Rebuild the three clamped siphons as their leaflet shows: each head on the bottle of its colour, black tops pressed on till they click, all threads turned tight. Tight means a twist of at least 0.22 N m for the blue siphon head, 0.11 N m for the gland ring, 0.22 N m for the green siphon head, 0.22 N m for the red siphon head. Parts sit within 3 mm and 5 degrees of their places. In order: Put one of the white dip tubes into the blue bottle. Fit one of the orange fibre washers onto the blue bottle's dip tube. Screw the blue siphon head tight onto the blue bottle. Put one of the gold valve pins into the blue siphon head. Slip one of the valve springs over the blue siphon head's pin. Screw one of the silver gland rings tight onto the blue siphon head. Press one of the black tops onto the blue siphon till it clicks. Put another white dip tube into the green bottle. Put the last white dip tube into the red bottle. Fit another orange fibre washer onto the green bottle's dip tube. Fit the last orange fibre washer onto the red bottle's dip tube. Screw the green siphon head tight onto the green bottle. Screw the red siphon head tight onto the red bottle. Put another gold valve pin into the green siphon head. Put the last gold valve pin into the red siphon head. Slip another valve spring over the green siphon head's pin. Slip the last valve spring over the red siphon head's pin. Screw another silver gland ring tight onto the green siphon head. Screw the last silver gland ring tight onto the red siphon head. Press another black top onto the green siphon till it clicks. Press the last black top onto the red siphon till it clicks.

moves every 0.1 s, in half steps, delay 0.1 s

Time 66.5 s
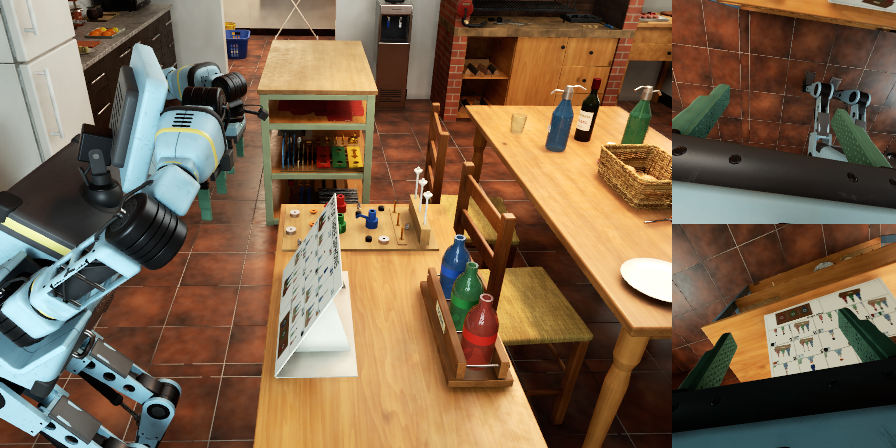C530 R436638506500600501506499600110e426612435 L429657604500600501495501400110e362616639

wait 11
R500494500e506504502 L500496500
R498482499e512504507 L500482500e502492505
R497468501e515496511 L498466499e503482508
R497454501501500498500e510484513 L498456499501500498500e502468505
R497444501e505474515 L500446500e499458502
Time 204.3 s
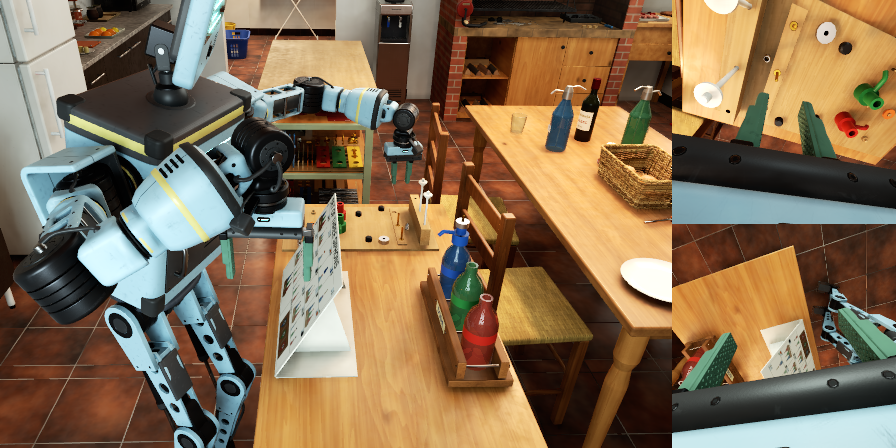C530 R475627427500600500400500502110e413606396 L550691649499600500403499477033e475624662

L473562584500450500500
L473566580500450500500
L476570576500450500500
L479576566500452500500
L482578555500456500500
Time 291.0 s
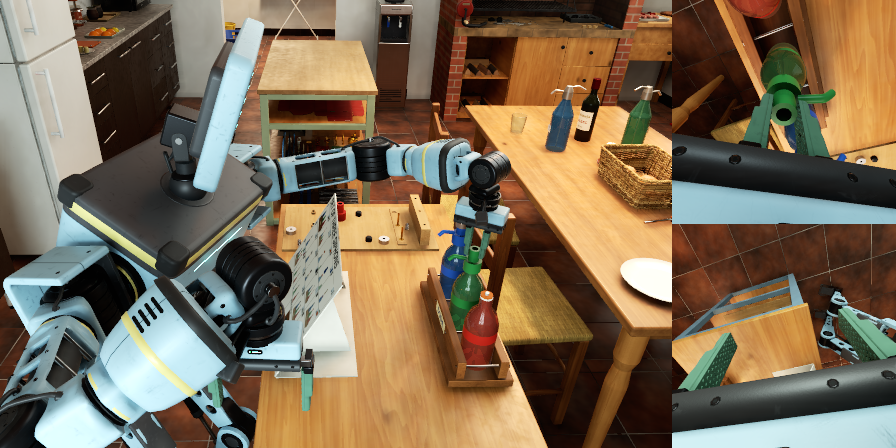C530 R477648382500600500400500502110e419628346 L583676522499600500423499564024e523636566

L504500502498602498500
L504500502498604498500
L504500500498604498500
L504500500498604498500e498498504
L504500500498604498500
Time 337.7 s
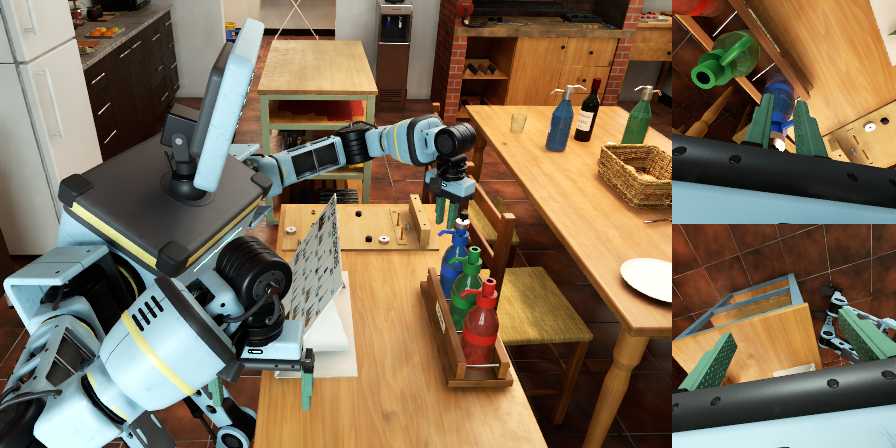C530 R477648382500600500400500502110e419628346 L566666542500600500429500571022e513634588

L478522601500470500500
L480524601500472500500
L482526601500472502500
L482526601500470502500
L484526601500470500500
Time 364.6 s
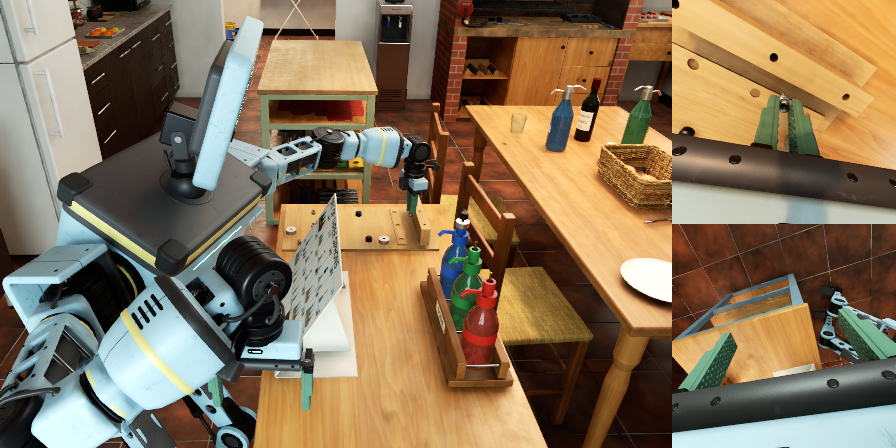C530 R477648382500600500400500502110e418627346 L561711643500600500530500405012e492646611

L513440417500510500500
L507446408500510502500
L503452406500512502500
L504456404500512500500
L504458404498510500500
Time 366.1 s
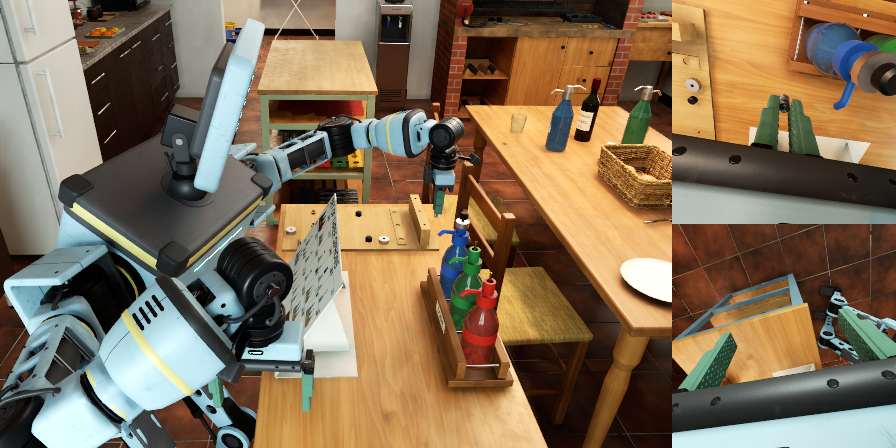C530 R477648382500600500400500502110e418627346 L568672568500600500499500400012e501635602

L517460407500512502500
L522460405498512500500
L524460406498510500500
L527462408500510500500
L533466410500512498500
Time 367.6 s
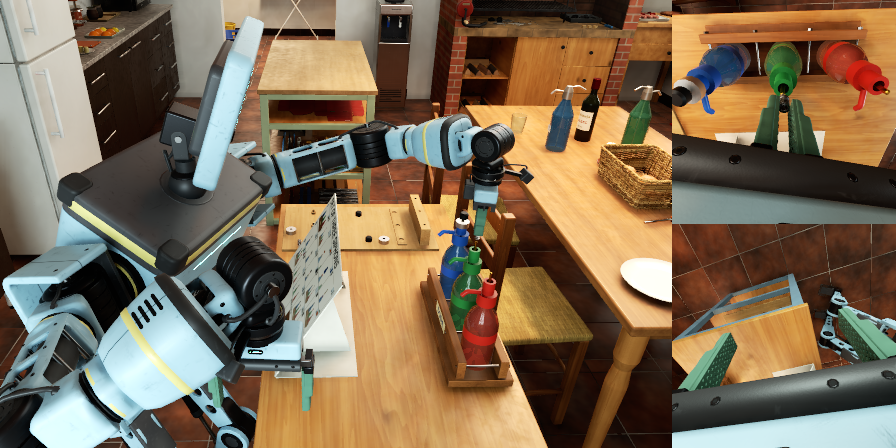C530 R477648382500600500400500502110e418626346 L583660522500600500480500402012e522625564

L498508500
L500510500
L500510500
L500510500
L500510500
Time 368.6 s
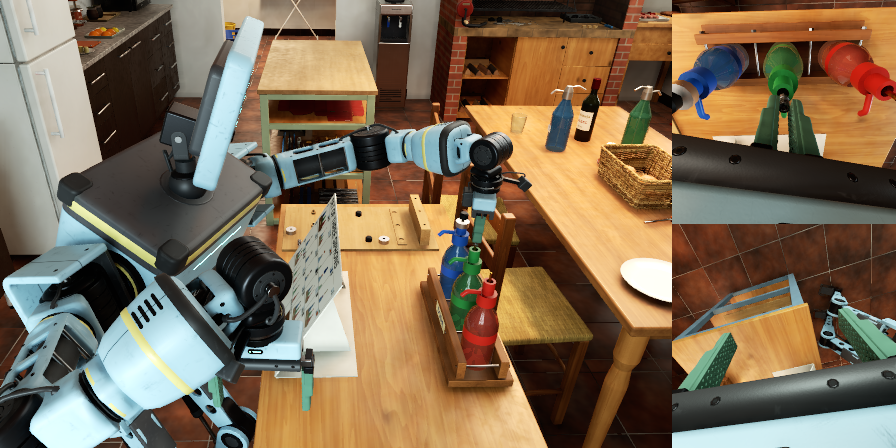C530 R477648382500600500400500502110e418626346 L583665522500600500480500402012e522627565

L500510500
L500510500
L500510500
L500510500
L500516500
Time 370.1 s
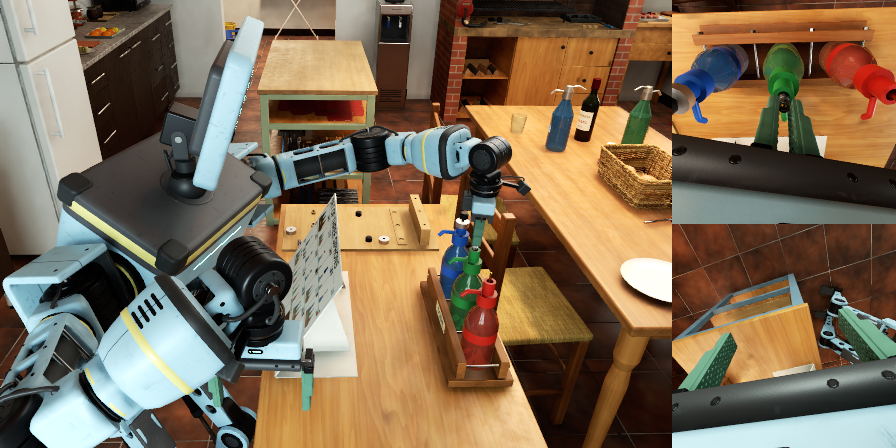C530 R477648382500600500400500502110e418626346 L583667522500600500480500402012e522629566

L500506500
L500506500
L500504500
L500504500
L500506500
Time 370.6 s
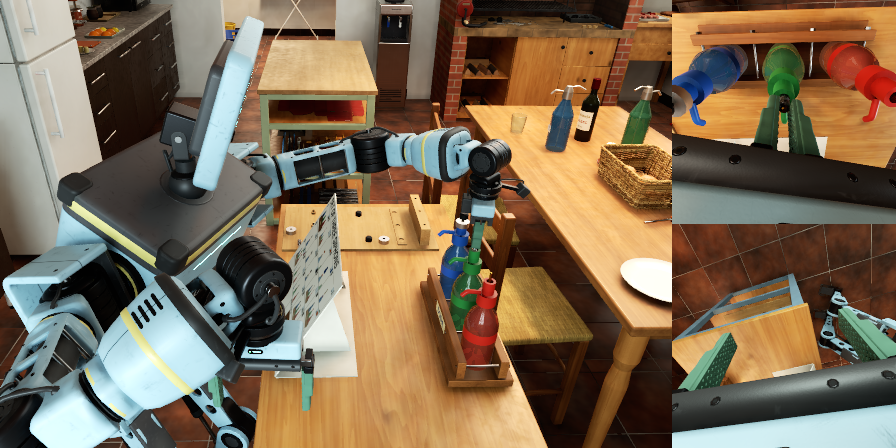C530 R477648382500600500400500502110e418626346 L583669522500600500480500402012e522629566

L500506500
L500506500
L500506500
L500506500
L500506500
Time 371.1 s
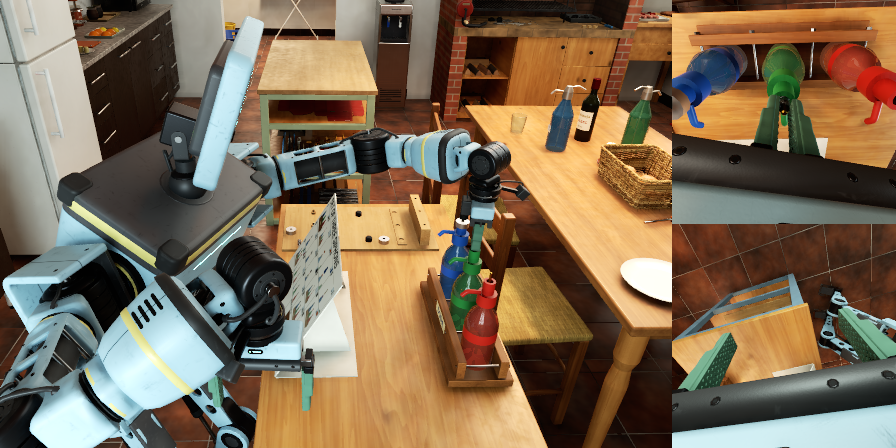C530 R477648382500600500400500502110e418626346 L583670522500600500480500402012e522630566

L500506500
L500506500
L500506500
L500506500
L500506500
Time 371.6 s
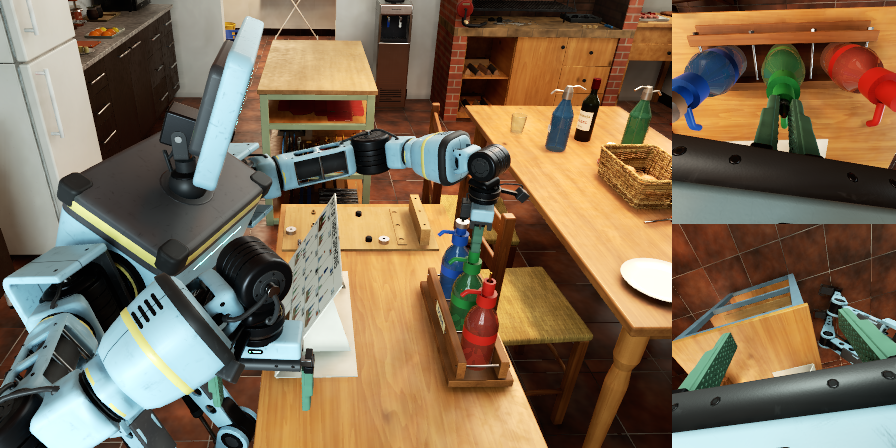C530 R477648382500600500400500502110e418626346 L583672522501600500480500402012e522631566

hold
L500508500
hold
L500506498
L498506500
hold
L500506502
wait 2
L502506500
hold
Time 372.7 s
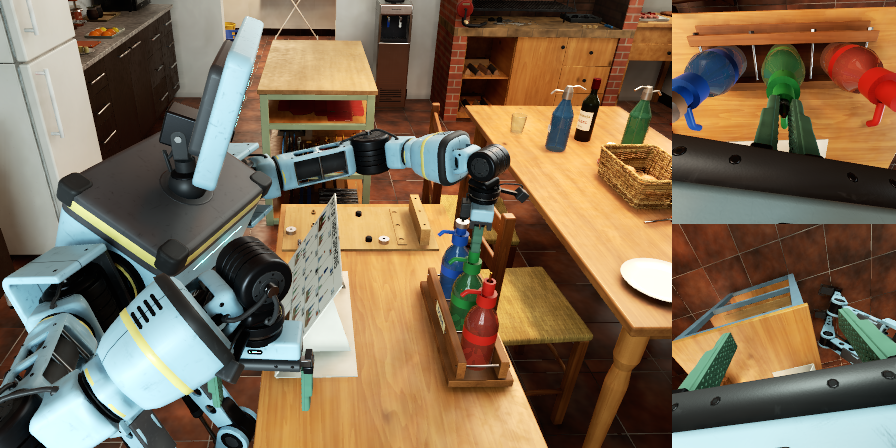C530 R477648382500600500400500502110e418626346 L583672522501600500480500402012e522631567

L504506500
L502506498
L500506498
L498508496
hold
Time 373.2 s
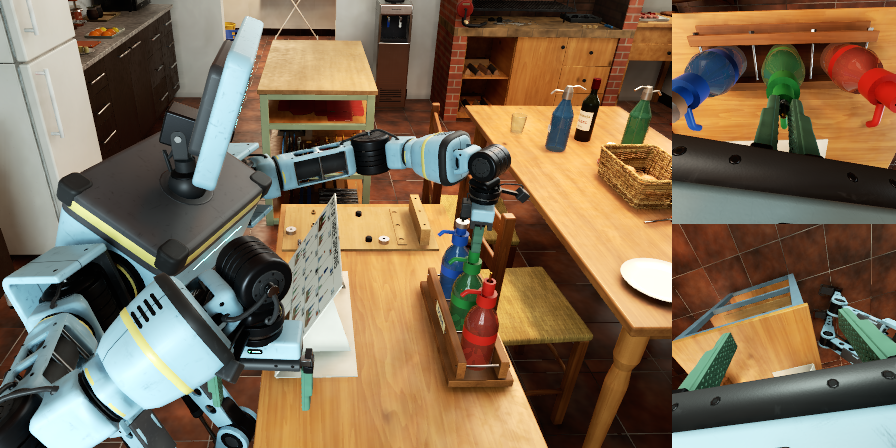C530 R477648382500600500400500502110e418626346 L583672522500600500480500402012e522631566

L496506498
L494506498
L494506498
L492506499
L492506501
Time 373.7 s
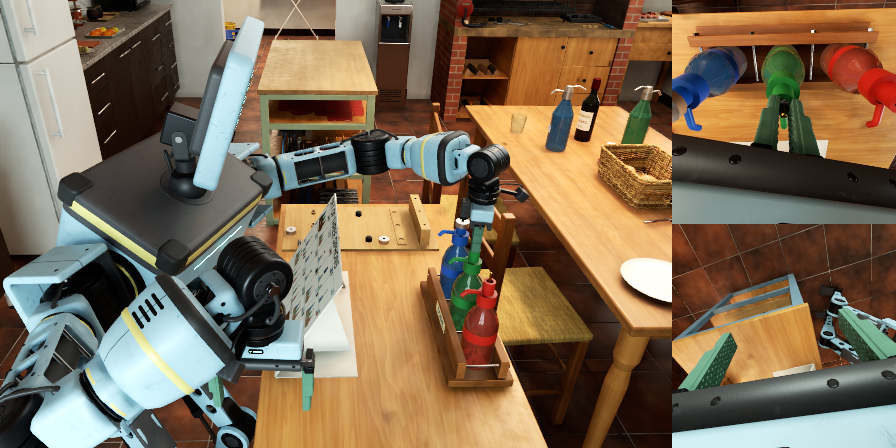C530 R477648382500600500400500502110e418626346 L583672522501600500481500402012e522631567

hold
L496506502
L498506502
L500506502
L502506500
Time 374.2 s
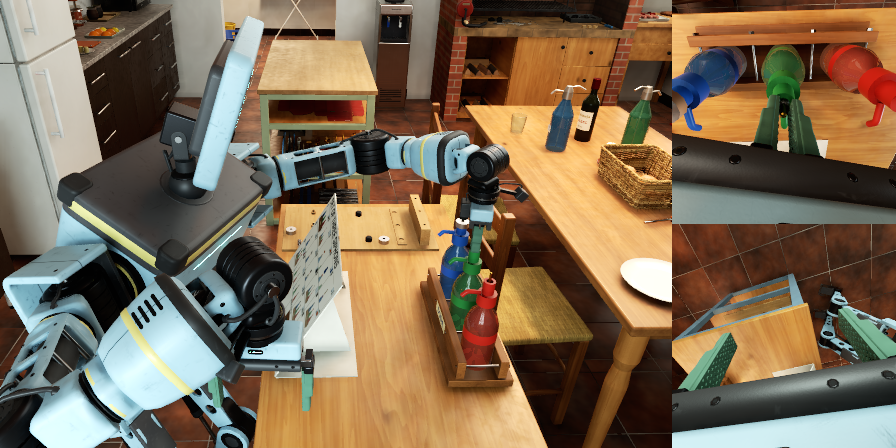C530 R477648382500600500400500502110e418626346 L583672522501600500480500402012e522631567

L504506500
hold
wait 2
L502508502
L504506502
L506506502
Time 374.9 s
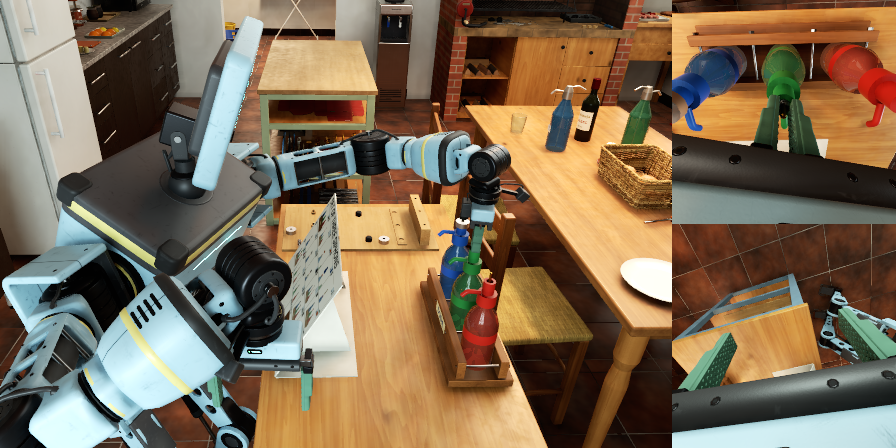C530 R477648382500600500400500502110e418626346 L583672522500600500480500402012e522631566

L506508502
L504506502
L506506502500498500500
L508506501
L508506499
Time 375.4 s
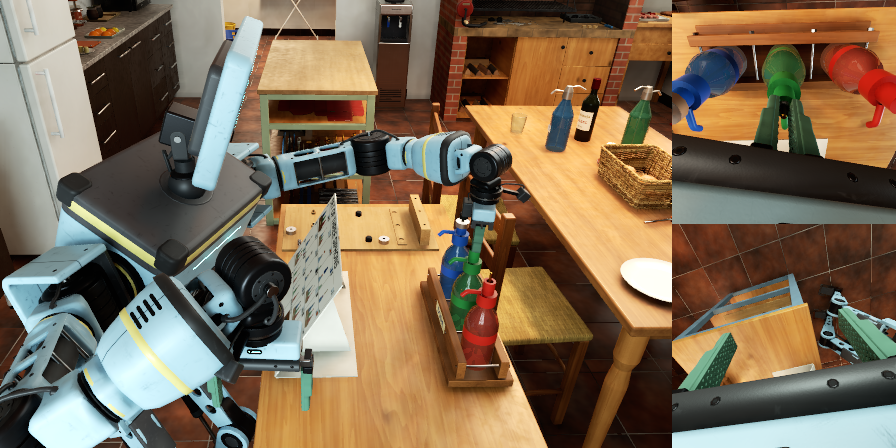C530 R477648382500600500400500502110e418626346 L583672522499600500481500402012e522631566

hold
L506508498
L504508498500500500500
L502508498
L502506498500500502500
hold
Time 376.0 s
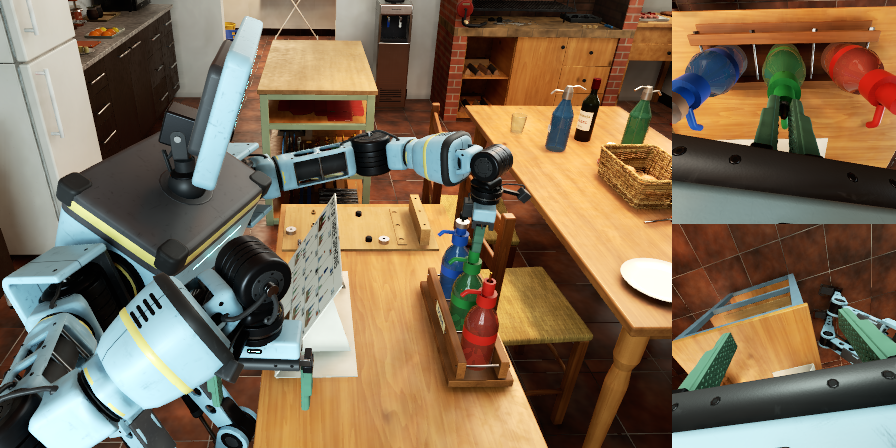C530 R477648382500600500400500502110e418626346 L583672522499600500481500402012e523631565

hold
hold
L504504496
L505500492
L507500491
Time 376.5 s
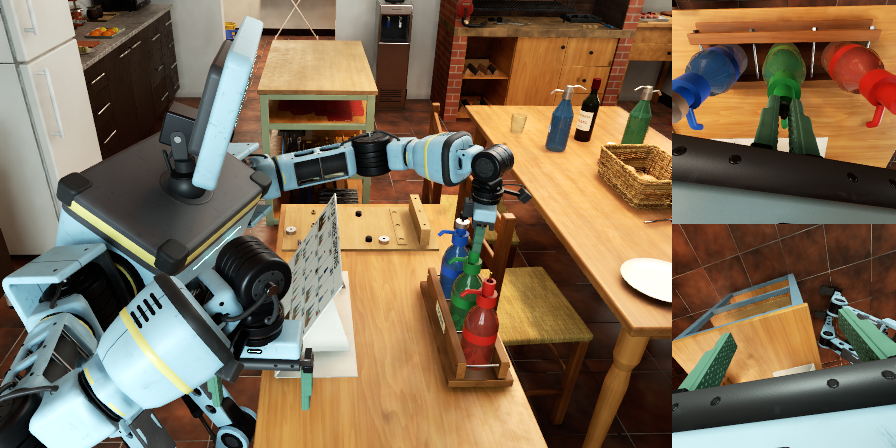C530 R477648382500600500400500502110e418626346 L583672522498600501481500402012e523631564

L505502490
L505504490
hold
L503506492
L502506494
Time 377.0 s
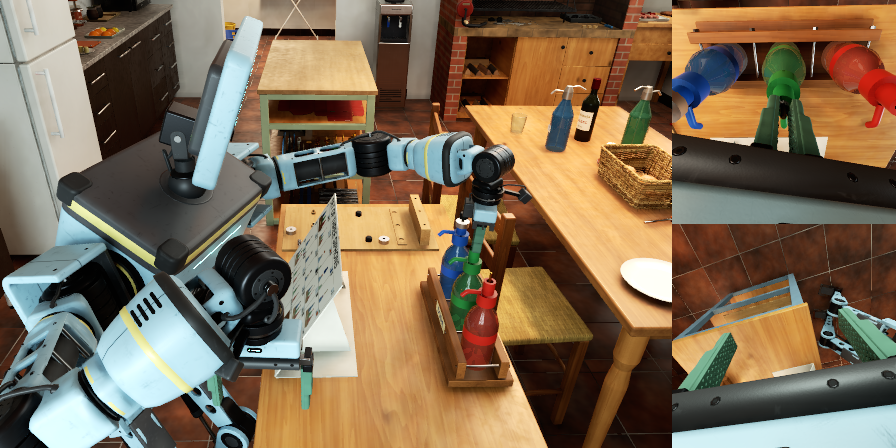C530 R477648382500600500400500502110e418626346 L583672522497600501481500402012e523631563

L500506496
L498506498
L498506500
L498506502
hold
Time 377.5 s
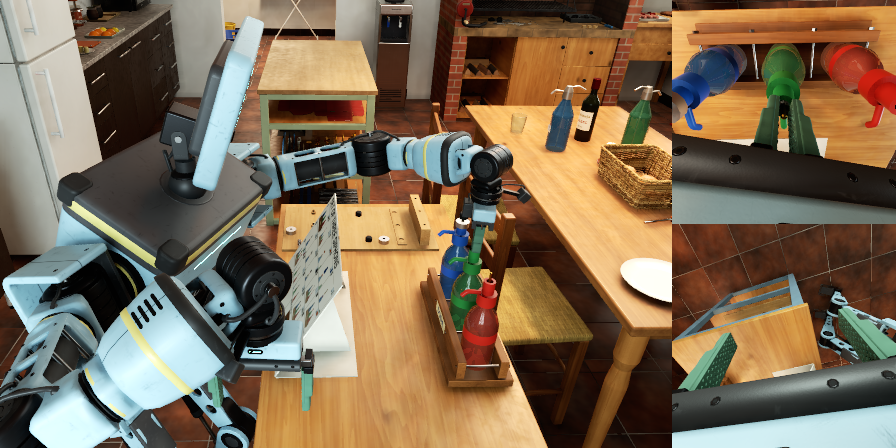C530 R477648382500600500400500502110e418626346 L583672522499600500481500402012e522631565

L500506502
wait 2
L498506502
L498506500
L496506500
L496506500
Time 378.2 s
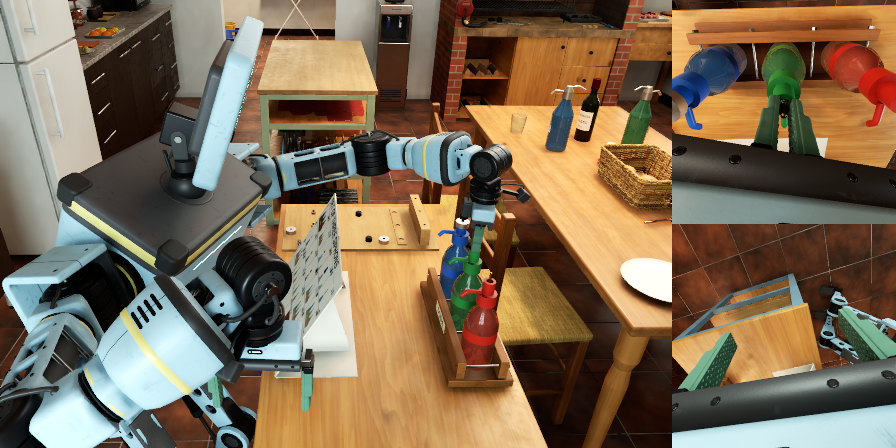C530 R477648382500600500400500502110e418626346 L583672522499600500481500402012e522631565

L496506500
L494506500
L492506499
L490504499
L490504501
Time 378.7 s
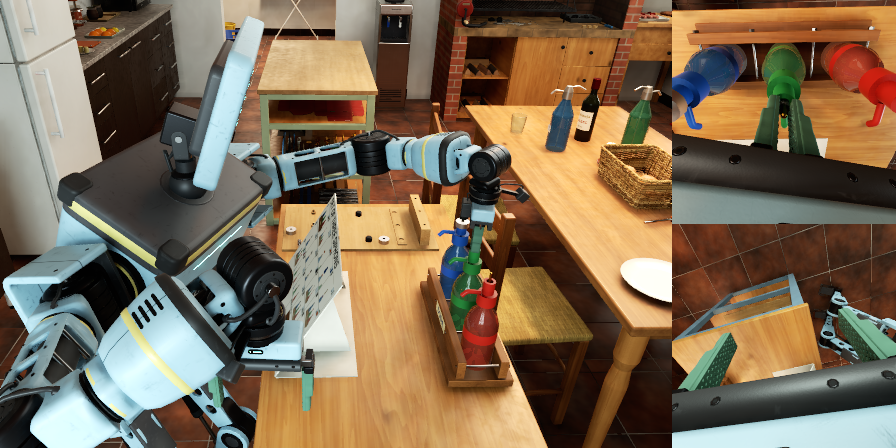C530 R477648382500600500400500502110e418626346 L583672522500600500481500402012e522631566

L496504502500500502500
L498504502
L498504502502500500500
L500502502
L502500500
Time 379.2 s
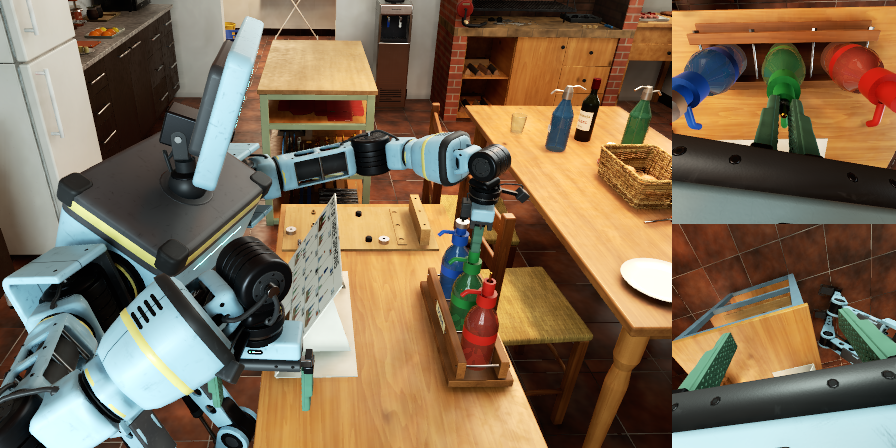C530 R477648382500600500400500502110e418626346 L583672522500600501481501402012e522631566

L504498500500500500500
hold
L502502498
L500506498
L500506500
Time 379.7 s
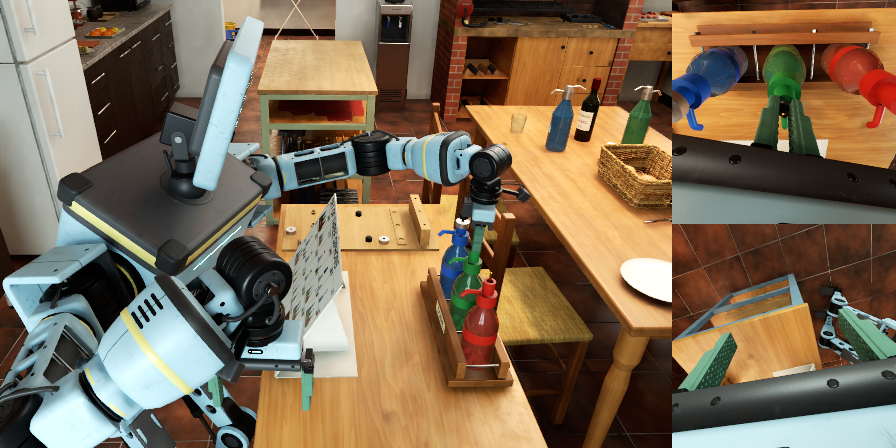C530 R477648382500600500400500502110e418626346 L583672522500600501481501402012e522631566

L500508500
L506508498
L508508497
L506506496
hold
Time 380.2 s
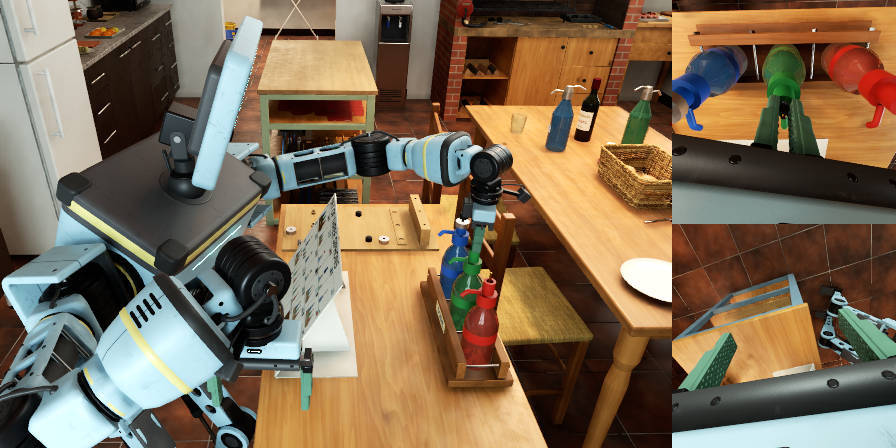C530 R476648382500600500400500502110e418626346 L583672522499600501481501402012e523631564

L504506496
L502502496
L500500498
L500500500
L498502500
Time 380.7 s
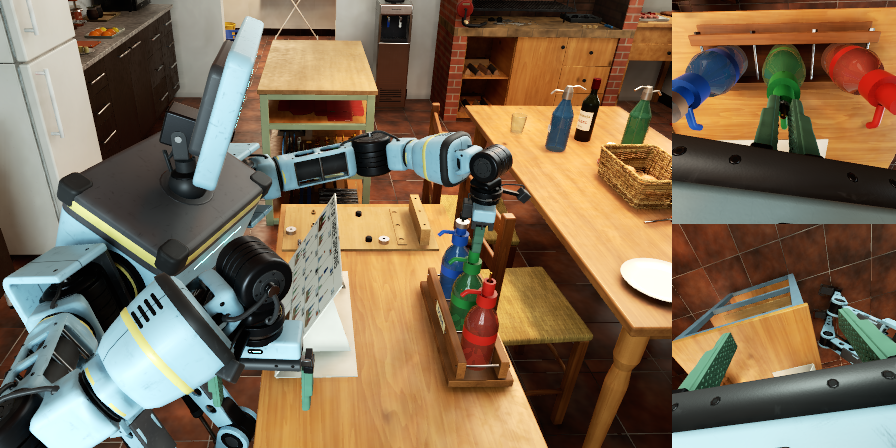C530 R477648382500600500400500502110e418626346 L583672522500600501481501402012e522631565

L498504502
L498506502
hold
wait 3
L498508502
L496508504
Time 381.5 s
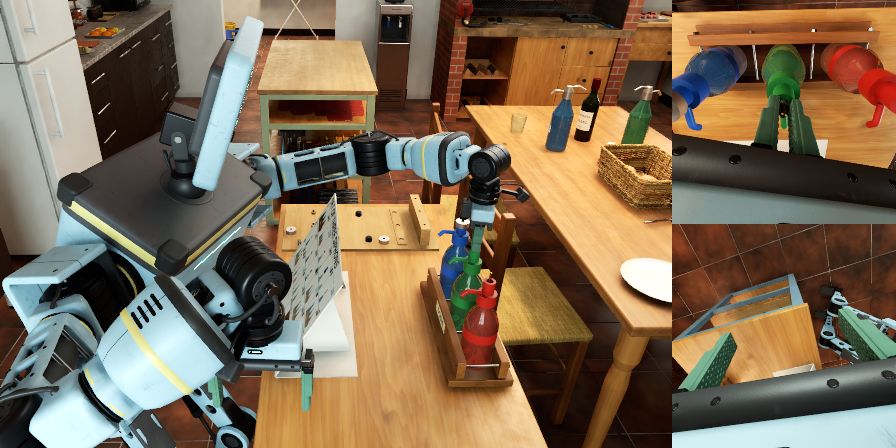C530 R477648382500600500400500502110e418626346 L583672522500600500481500402012e522632566

L496506506
hold
L496508506
L495506510
L495506512
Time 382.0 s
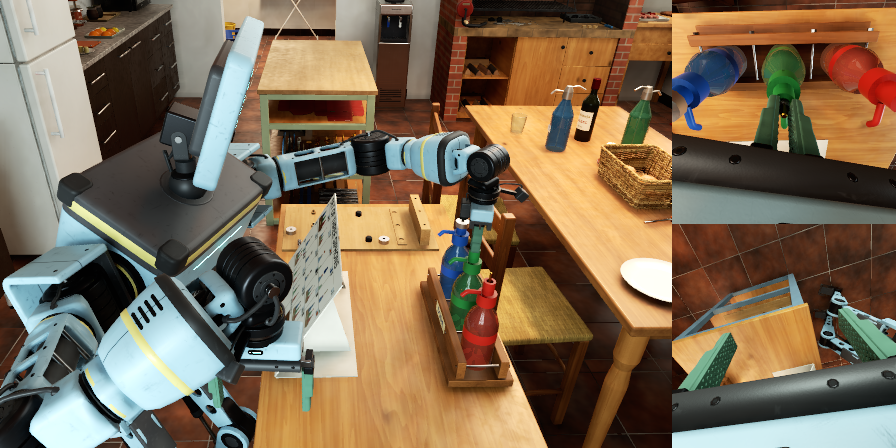C530 R477648382500600500400500502110e418626346 L583672522501600500481500402012e522632567

hold
L495504510
L498502506
L500500504
L502502502502498502500
L502504502
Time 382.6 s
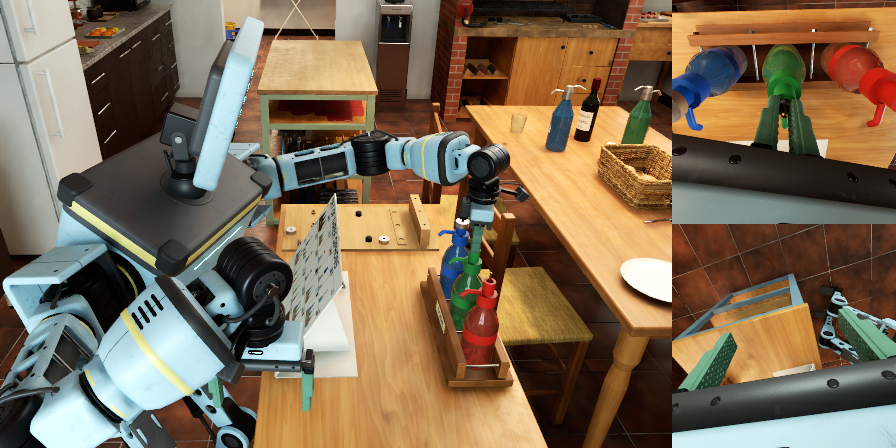C530 R477648382500600500400500502110e418626346 L583672522500600500481500402012e522632566

L500506502
L500508502
L500508500
hold
L502508500
hold
L502506500
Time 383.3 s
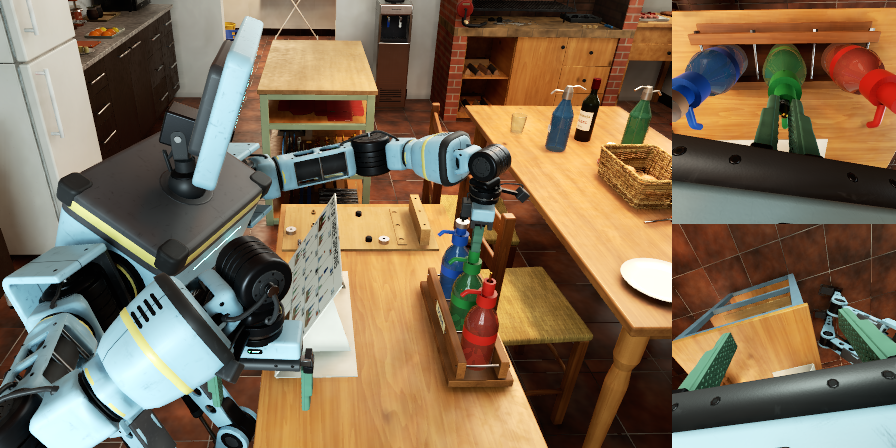C530 R477648382500600500400500502110e418626346 L583672522500600500482500402012e522632566

L502506502
hold
L504506504
hold
L506508506
L507508509
hold
L509508511
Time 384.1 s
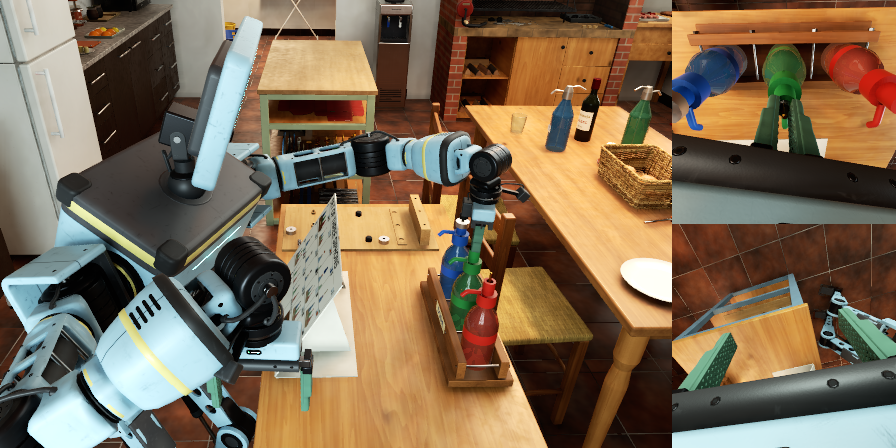C530 R476648382500600500400500502110e418626346 L583672522499600500481500402012e522632566

L509506509
L507504509502498498500
L506500506
L502502504502498498500
L500504502
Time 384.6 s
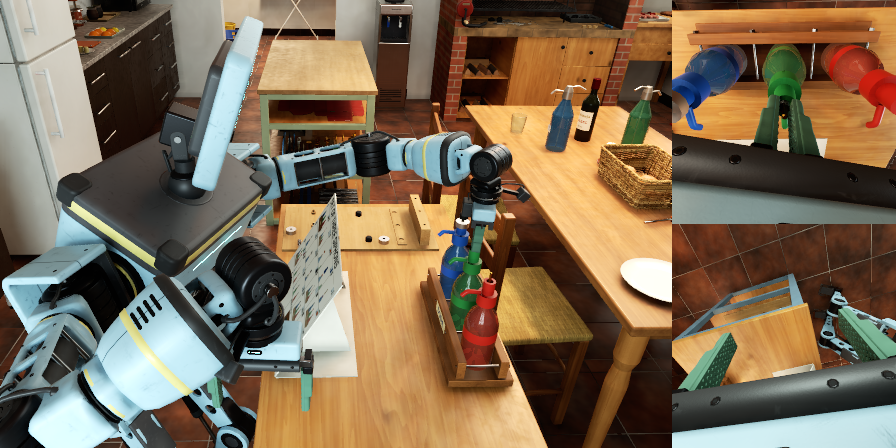C530 R477648382500600500400500502110e418626346 L583672522499600500482500402012e522632566

L500506502
L500508502
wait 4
L500506500
L502506500
hold
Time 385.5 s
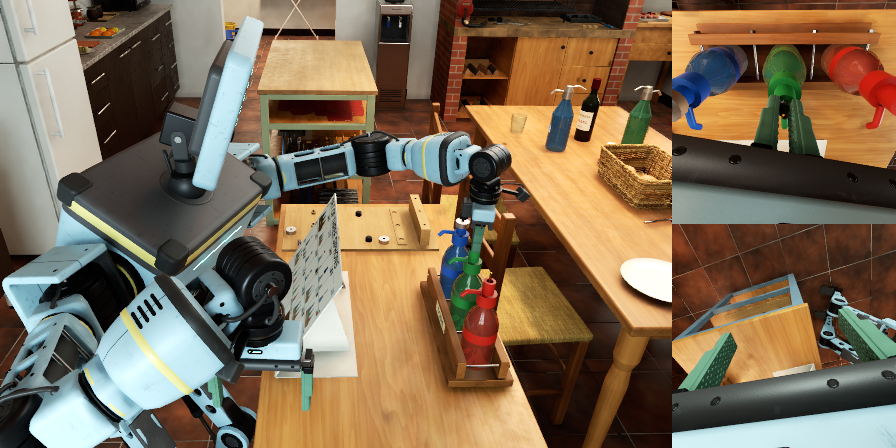C530 R477648382500600500400500502110e418626346 L583672522500600500482500402012e522632566

L504506500
L506506498
L506508496
hold
L506508494
L509508493
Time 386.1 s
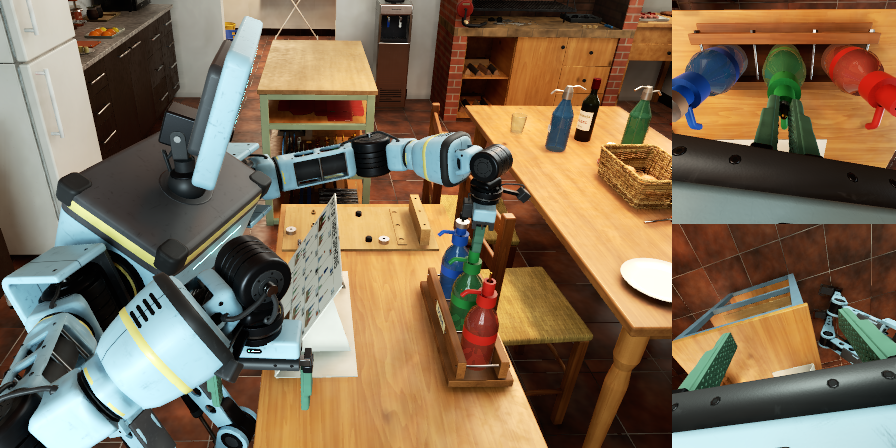C530 R476648382500600500400500502110e418626346 L583672522499600501482500402012e523632565

hold
L507506493
L504506494
L502508498498500498500
L500506500
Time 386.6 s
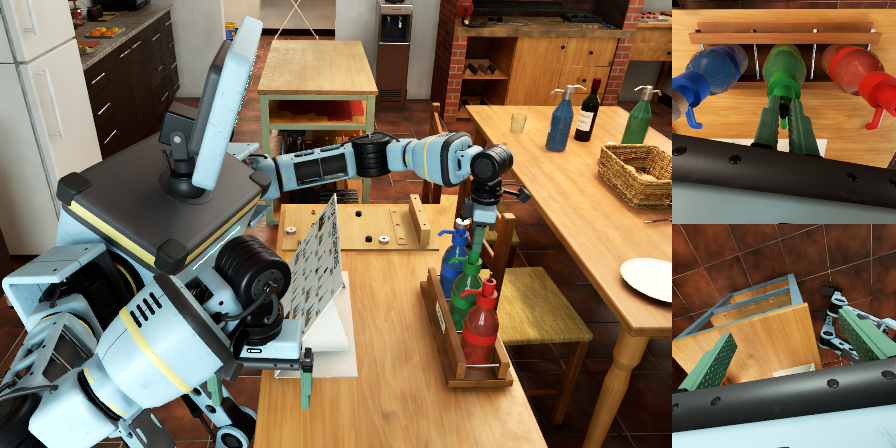C530 R477648382500600500400500502110e418626346 L583672522499600501483501402012e523632564

L498506502
L496506502500498500500
hold
L498508502
hold
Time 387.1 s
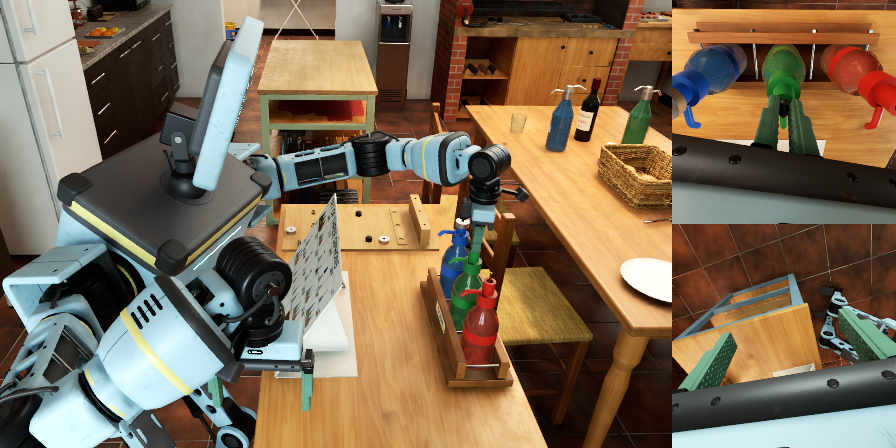C530 R477648382500600500400500502110e418626346 L583672522500600500484500401012e522632566

L500506502
hold
L500506500
L498506498
hold
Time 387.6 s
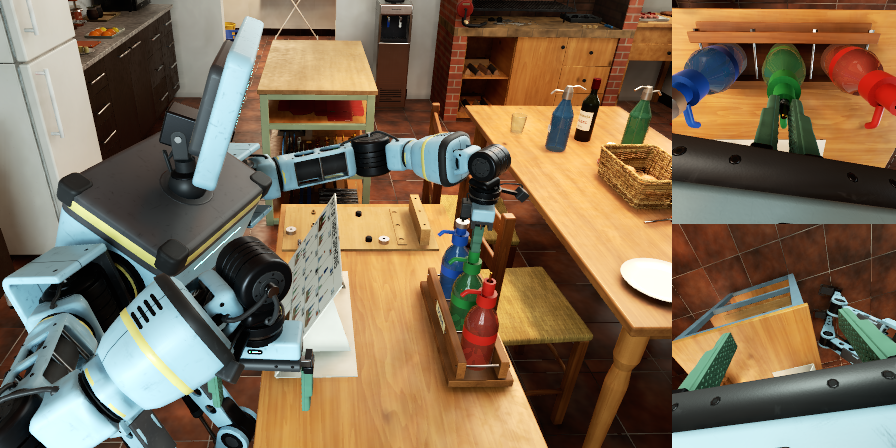C530 R477648382500600500400500502110e418626346 L583672522500600500484500401012e522632566

L496506496
L494506496
L494506496
hold
hold
